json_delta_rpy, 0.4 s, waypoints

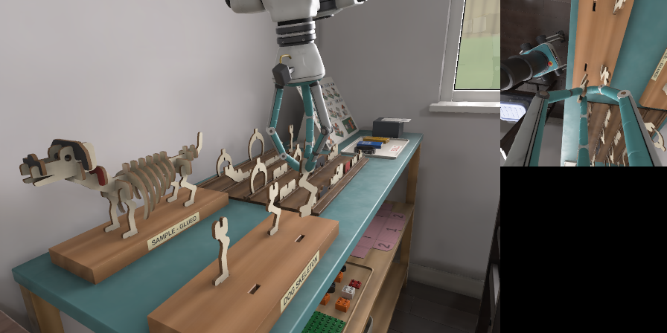R 406 -116 169, -8 -10 -99, 62 -78 3, 7, tips 0 -8 200, 10 5 199, -9 5 200. Base. Camera 471 459 342, 6 -95 -29, -100 -4 -5

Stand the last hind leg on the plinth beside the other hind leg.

{"arm": {"position": {"x": 12.3, "y": 20.9, "z": -22.3}, "rotation": {"roll": 0.0, "pitch": 1.8, "yaw": 18.7}, "grip": 0.05, "thumb": {"thumb_x": 0.0, "thumb_y": 18.7, "thumb_z": -7.4}, "index": {"index_x": -2.1, "index_y": -13.4, "index_z": -3.3}, "middle": {"middle_x": 2.4, "middle_y": -14.1, "middle_z": -3.4}}, "base": {"forward": 0.0, "left": 0.1, "turn_left": 0.0}}
